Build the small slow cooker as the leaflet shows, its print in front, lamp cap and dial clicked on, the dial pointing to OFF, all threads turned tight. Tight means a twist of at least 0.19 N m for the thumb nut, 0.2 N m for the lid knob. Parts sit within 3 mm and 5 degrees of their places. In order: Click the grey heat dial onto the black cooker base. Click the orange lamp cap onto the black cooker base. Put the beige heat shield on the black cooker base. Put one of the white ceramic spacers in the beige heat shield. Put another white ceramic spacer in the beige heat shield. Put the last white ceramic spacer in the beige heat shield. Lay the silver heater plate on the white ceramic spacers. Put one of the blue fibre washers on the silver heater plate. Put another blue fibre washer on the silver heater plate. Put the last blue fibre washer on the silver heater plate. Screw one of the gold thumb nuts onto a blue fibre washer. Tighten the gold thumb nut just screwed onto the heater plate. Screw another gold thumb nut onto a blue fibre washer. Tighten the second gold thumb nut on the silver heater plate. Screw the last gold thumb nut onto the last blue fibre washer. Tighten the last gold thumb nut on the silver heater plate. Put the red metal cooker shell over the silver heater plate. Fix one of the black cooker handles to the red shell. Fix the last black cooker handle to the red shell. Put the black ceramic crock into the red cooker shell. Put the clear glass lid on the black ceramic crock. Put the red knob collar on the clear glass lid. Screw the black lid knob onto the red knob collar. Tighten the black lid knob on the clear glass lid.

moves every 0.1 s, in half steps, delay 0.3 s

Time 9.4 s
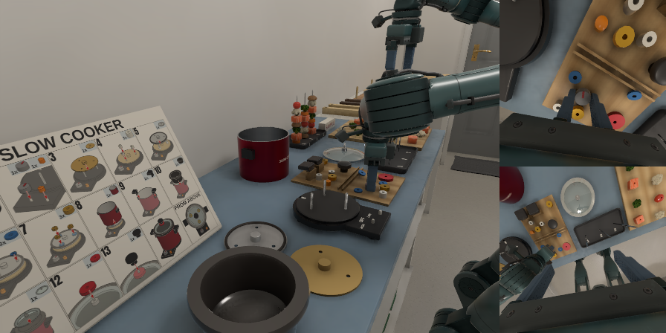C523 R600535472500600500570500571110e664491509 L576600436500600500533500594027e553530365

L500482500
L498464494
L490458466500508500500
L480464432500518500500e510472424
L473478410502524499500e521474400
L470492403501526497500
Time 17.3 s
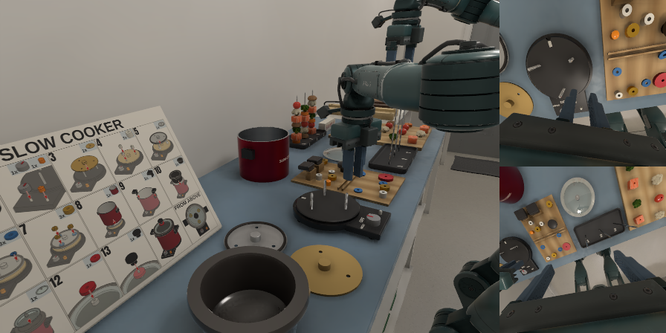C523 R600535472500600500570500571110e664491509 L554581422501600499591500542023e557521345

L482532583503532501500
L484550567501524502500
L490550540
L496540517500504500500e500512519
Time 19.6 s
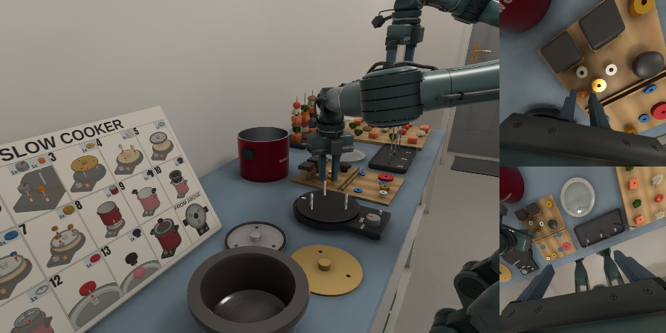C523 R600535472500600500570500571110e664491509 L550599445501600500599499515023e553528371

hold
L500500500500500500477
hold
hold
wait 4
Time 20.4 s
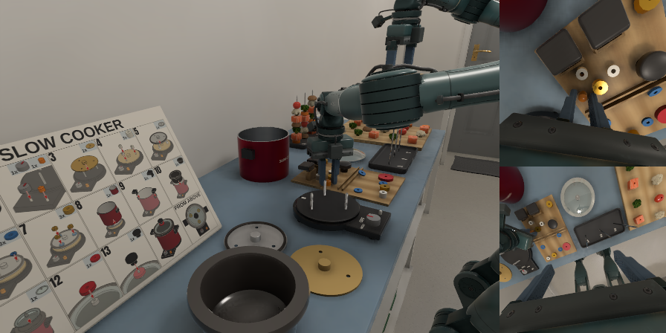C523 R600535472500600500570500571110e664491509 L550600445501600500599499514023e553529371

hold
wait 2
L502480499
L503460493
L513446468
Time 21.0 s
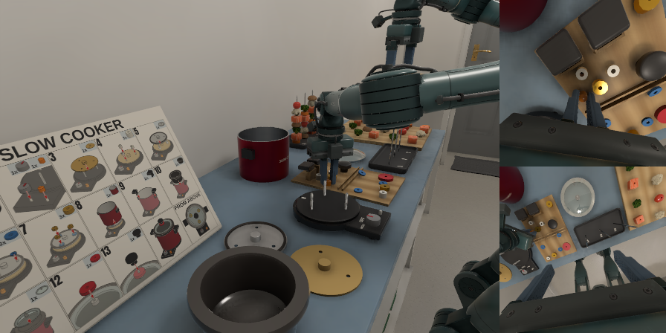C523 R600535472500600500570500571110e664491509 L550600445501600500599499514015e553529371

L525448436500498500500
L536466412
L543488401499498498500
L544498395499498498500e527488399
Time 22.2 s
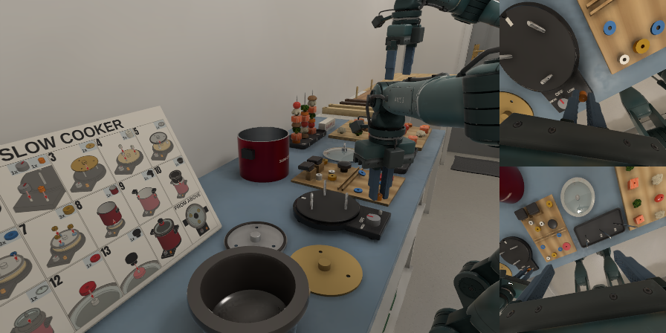C523 R600535472500600500570500571110e664491509 L567590401500600500598500518015e567521327

hold
L500500500
L500510500
L500518500
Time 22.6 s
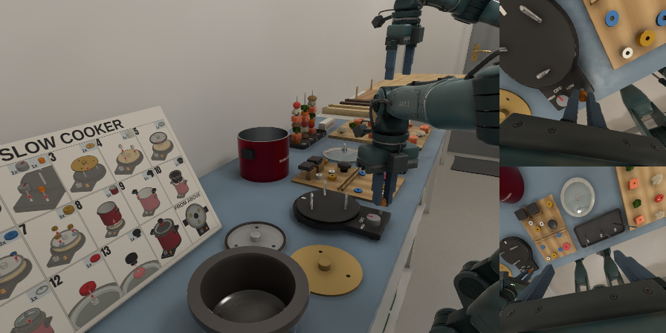C523 R600535472500600500570500571110e664491509 L568591400500600500598500518015e567521326

L499520498
L500518500
L500516500
L500514500
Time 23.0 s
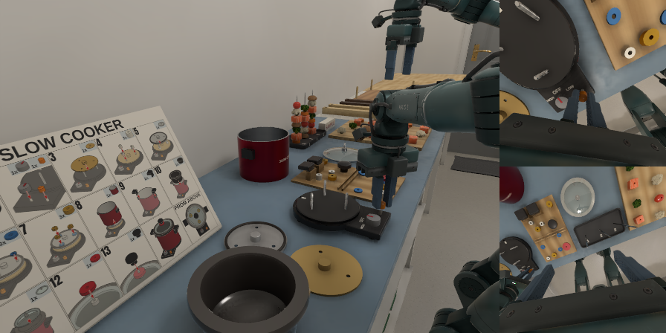C523 R600535472500600500570500571110e664491509 L567594400500600500598500518015e567522326

L500510500
hold
hold
L500506500
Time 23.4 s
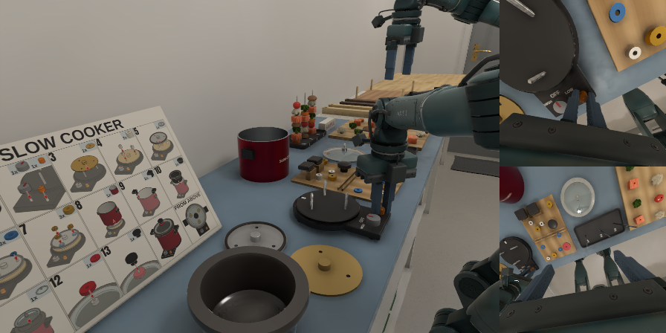C523 R600535472500600500570500571110e664491509 L568596400500600500598500518015e567522327

L500510500
L500512500
L499514498
L499516498
L499518498500500500500
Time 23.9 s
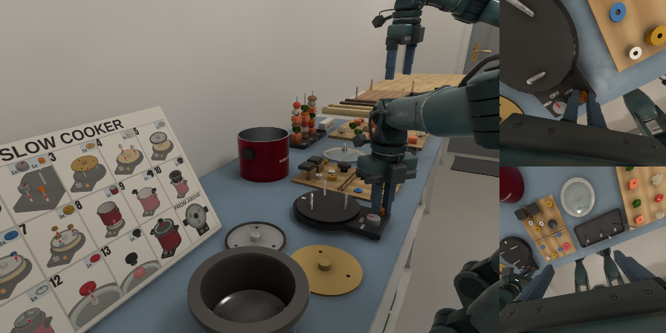C523 R600535472499600500570500571110e664491509 L568597400500600500598500518015e566522327

L499520498
hold
L500522500
hold
L499524498
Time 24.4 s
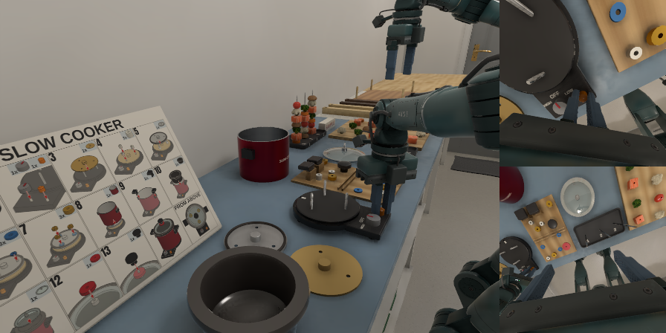C523 R600535472499600500570501571110e664491509 L568597400499600500598501518015e567523327

L499526498
L499528498
hold
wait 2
L499522498
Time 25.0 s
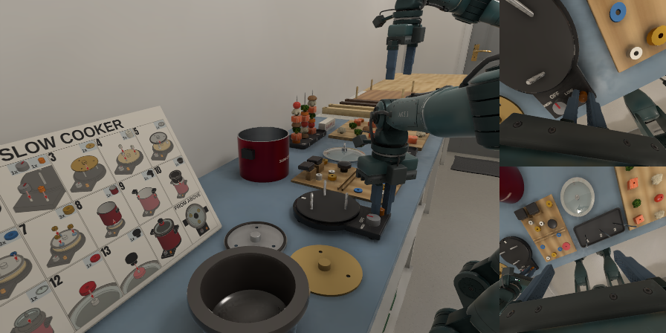C523 R600535472499600500570501571110e664491509 L568597400499600500598501518015e566523327

L499516498
L499510498
L500506500
L500504500
L500502500
hold
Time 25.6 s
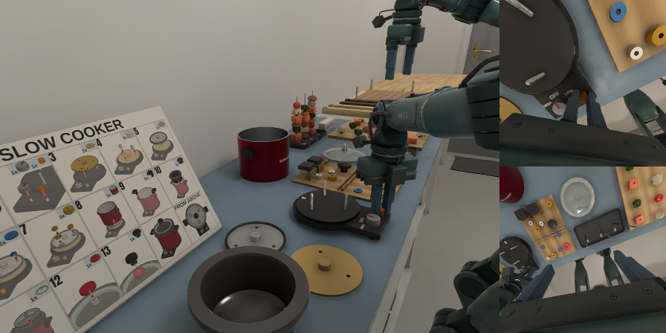C523 R600535472499600500570500571110e664491509 L567597400500600500598500518015e567523327

hold
L500498500
L500496500
L500494500
L500494500
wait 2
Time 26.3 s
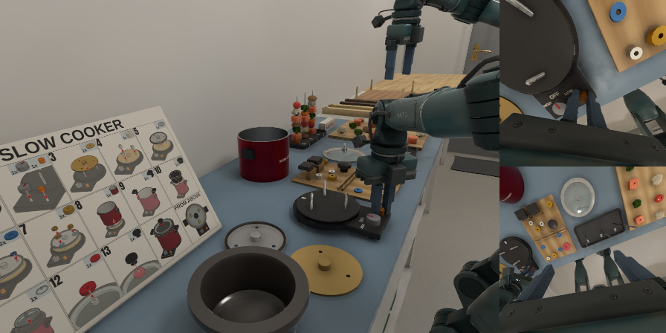C523 R600535472500600500570500571110e664491509 L567597400500600500598500518015e567523327

hold
L500502500
L502504499500500500510
L500504500500500500508
hold
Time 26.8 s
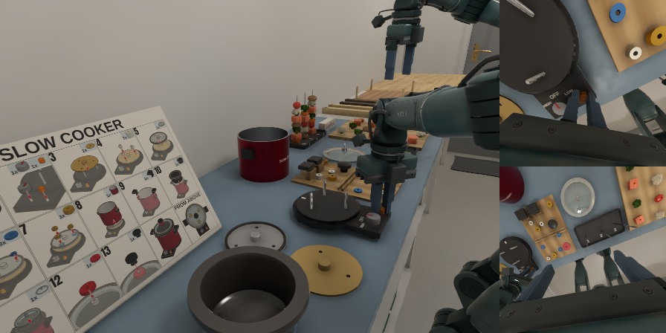C523 R600535472500600500570500571110e664491509 L567597400500600500598500518015e567523327

hold
hold
hold
hold
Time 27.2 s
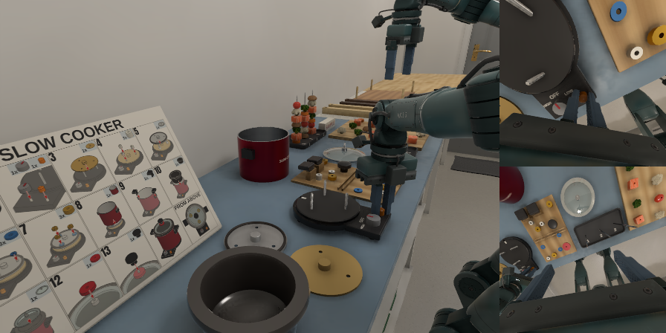C523 R600535472500600500570500571110e664491509 L567597400500600500598500518015e566523327

hold
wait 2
L502482499
L497466495
L476462478502500499500
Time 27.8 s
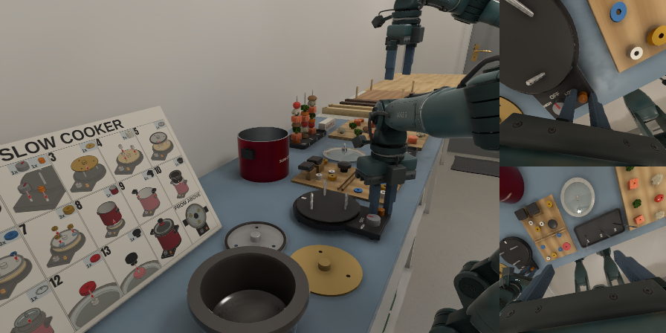C523 R600535472500600500570500571110e664491509 L567597400500600500598500518023e566523327

L452468455502500499511
L435482437
L429494432500498500500
L427500428
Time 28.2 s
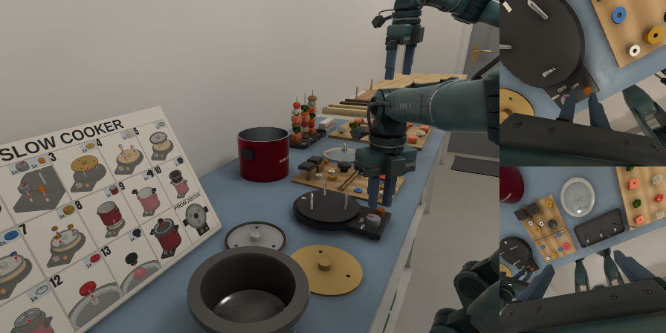C523 R600535472500600500570500571110e664491509 L562590395500600500598500518029e571520321

L425502429
L424502428500498500500e524498478
L427502428e518502484
L429506432e510502489
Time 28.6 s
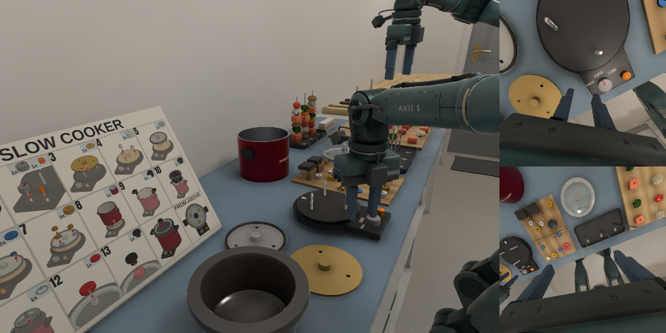C523 R600535472499600500570500571110e664491509 L545589378500600500598500518034e579518313

L436514439e501500497
L457526459e497500502
L480530480e493502504
L494520494
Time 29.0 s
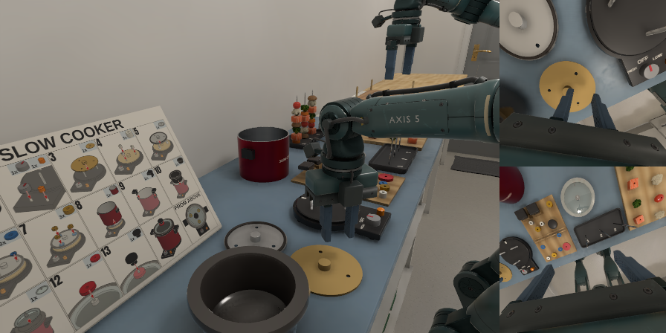C523 R600534472499600500570500571110e664491509 L532590366501600501598499519034e581518311

hold
hold
L500500500
hold
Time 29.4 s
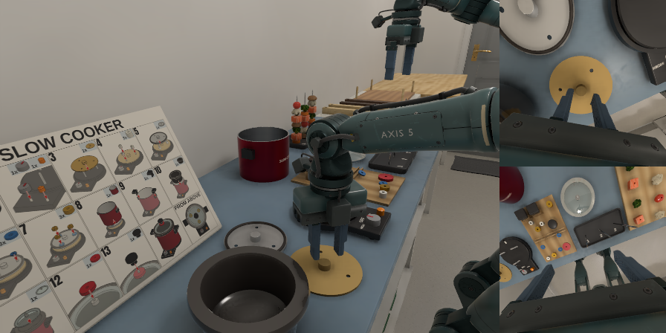C523 R600535472500600500570500571110e664491509 L529595363500600500598500519034e580519312

L497506499
L496514501
L496524501501500502500
L497528499
L499524498
L500516500
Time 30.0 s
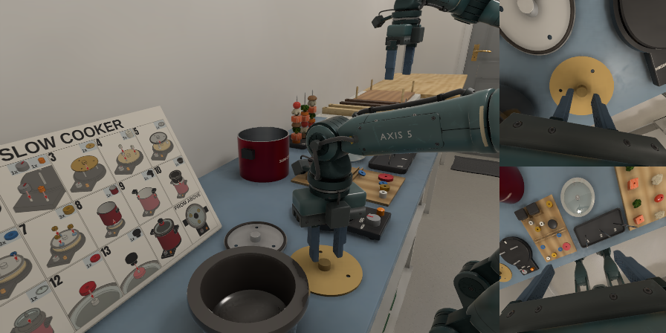C523 R600535472500600500570500571110e664491509 L528597363500600501598500519034e579519313

L500508500
hold
hold
L500500500498500501466
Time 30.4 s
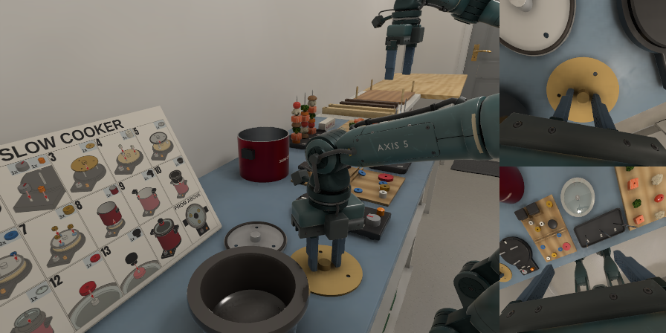C523 R600535472500600500570500571110e664491509 L528601363500600501598500519034e579519313

hold
L498500501500500500500
hold
L500500500
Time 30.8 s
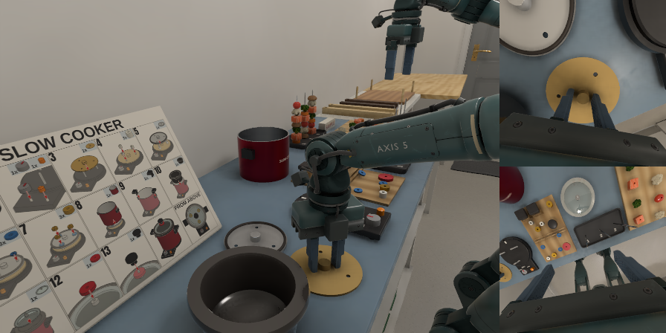C523 R600535472500600500570500571110e664491509 L528601363499600500598501519024e579519313

hold
hold
L500484500
L501464504
L499440517
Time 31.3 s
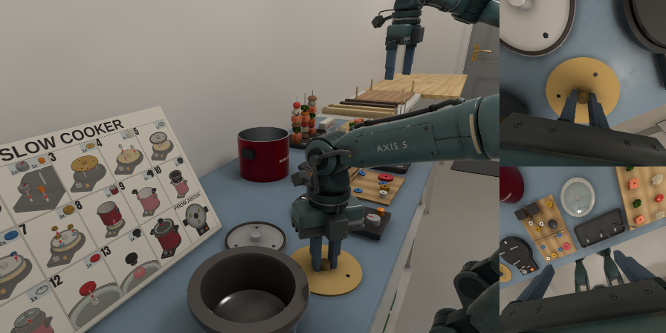C523 R600535472500600500570500571110e664491509 L528601363499600500598501519021e579519314

L497428535
L495432558
L494444578
L493462588499502498500
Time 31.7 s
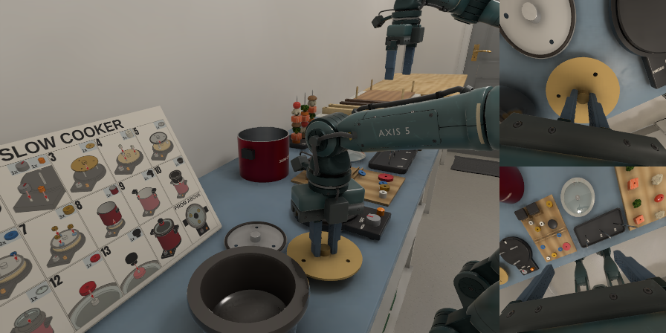C523 R600535472500600500570500571110e664491509 L528588368499600500598501519021e579519313

L492476594
L492486594
L493492588500502500500
L494496568e465498549
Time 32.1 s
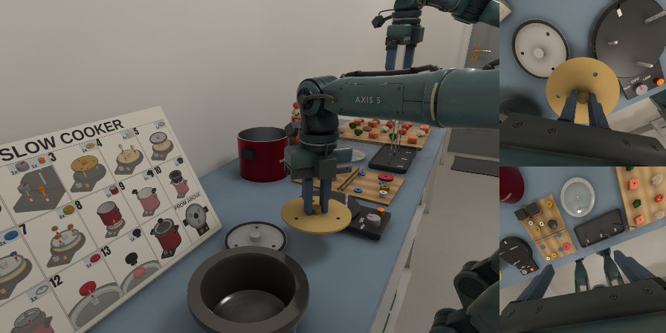C523 R600535472500600500570500571110e664491509 L527581385500600500598500519021e570520323

L496498545
L499498520
hold
L500500500
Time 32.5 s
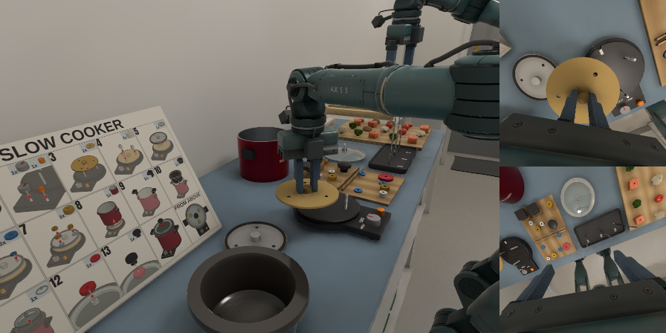C523 R600535472500600500570500571110e664490509 L526580400500600500598500518021e562520334

hold
L501500502
L509500506
L520500513
L537500524
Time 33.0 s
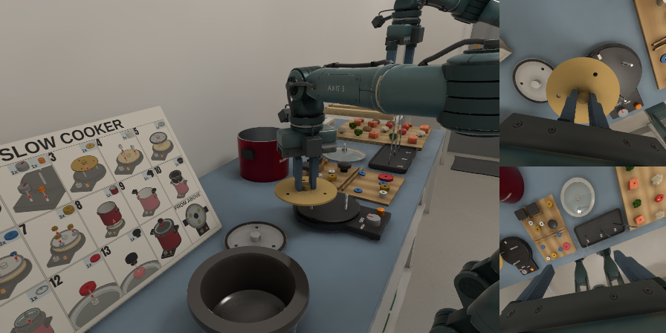C523 R600535472500600500570500571110e664490510 L526580400500600500598500518021e562520334

L548502533
L551504534
L546504530501500502500
L533510521
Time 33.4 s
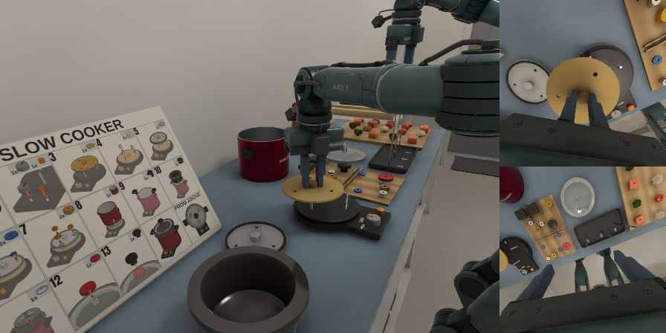C523 R600535472500600500570500571110e664490510 L533580405500600500598500518021e561520335

L519516511
L508518505
L501516502
L500516500
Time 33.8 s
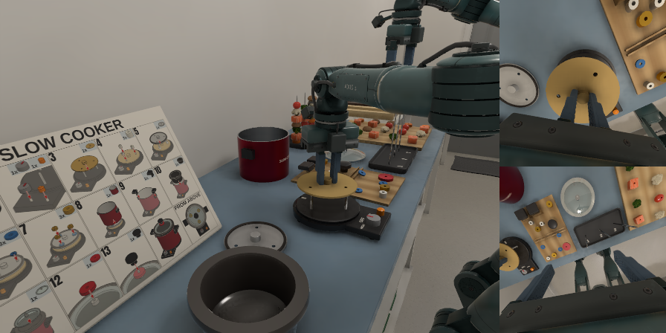C523 R600535472500600500570500571110e664490509 L540583409499600501598501518021e561521337

L500516500
hold
hold
hold
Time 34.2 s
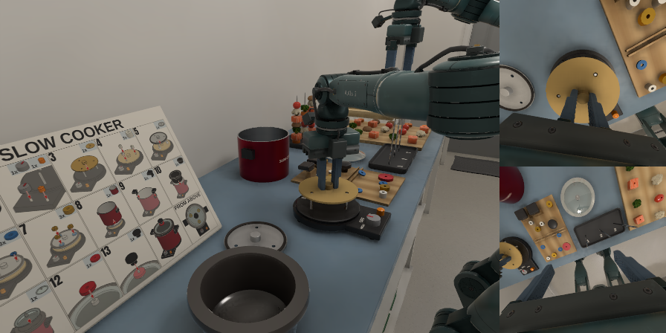C523 R600535472500600500570500571110e664490509 L540586410499600501598500518021e560522337

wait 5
L500508500
L500518500
L500528500
L500532500
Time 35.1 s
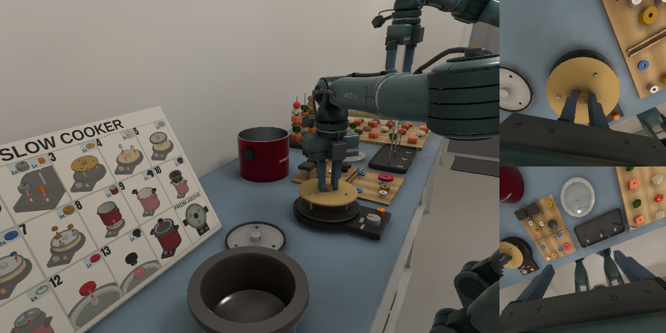C523 R600535472500600500570500571110e664490510 L540587410499600501598501518021e560522337

L498528501
L500520500
L500510500
hold
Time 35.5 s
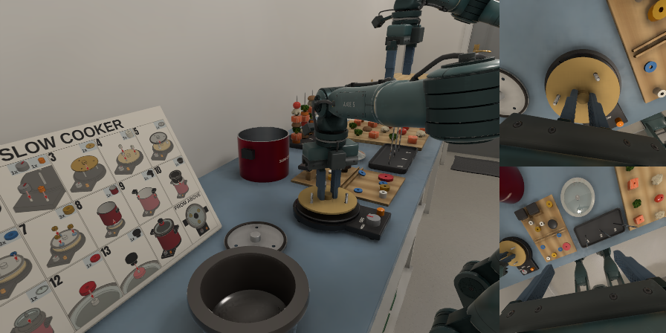C523 R600535472500600500570500571110e664490510 L540593410500600501598500518021e560524338

hold
L500500500500500500514
hold
hold
hold
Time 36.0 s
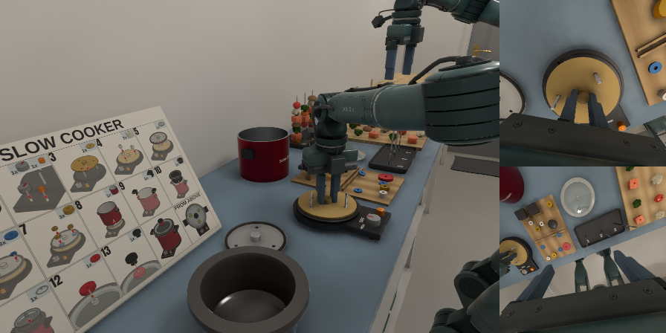C523 R600535472500600500570500571110e664490510 L540594410499600501598500518021e560524338

hold
hold
L500482500
L505464504
L530452514500502500500e498486501
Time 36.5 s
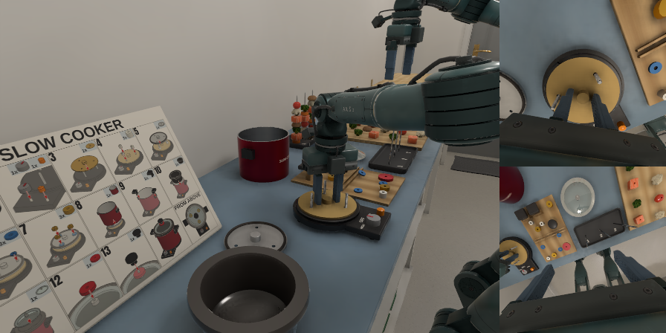C523 R600535472500600500570500571110e664490510 L540594410499600501598500518035e560524338

L561454525500502500491e495486508
L584472534e492494517
L595490536499502498500e487498528
L599500538
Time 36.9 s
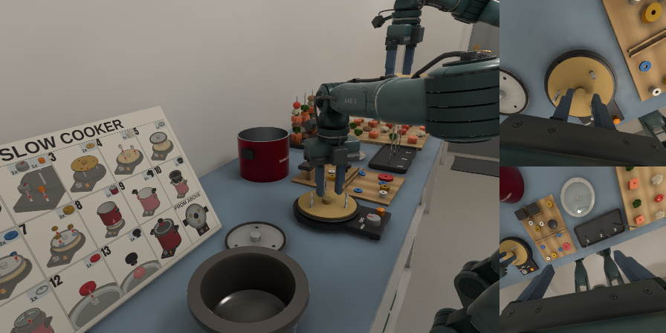C523 R600535472500600500570500571110e664491509 L546586412499600501599501517030e560522338

L599504538499502498500
L592518535
L580532531500502500500
L552540521
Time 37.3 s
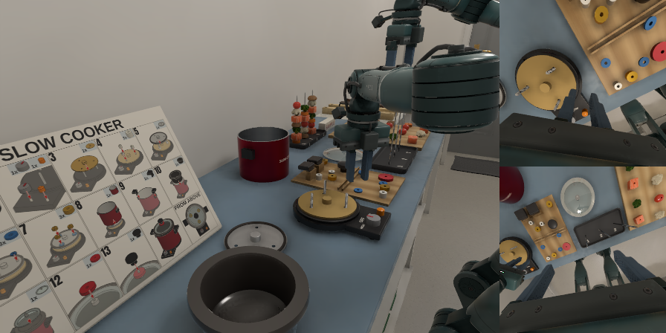C523 R600535472500600500570500571110e664491509 L564585419500600500599500516026e557522346

L523536509
L506522501
hold
hold
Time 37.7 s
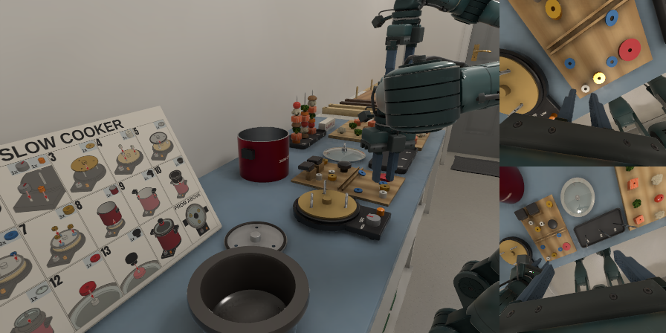C523 R600535472500600500570500571110e664491509 L579591425500600500599500515026e554526354

L500500500
L500502500
L500508500
L500514500
L499522498
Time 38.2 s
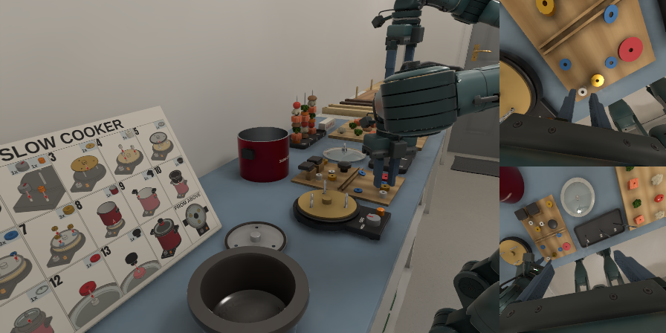C523 R600535472500600500570500571110e664491509 L579593425500600500599500515026e554527354

L499528498
L500526500
L500518500
hold
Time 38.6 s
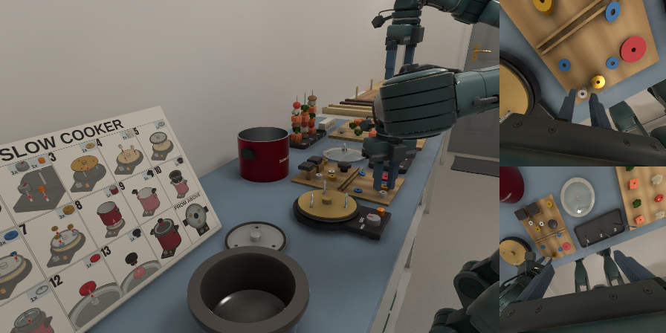C523 R600535472500600500570500571110e664491509 L579597425500600500599500515026e555528354

hold
L500500500
L500500500498500501475
hold
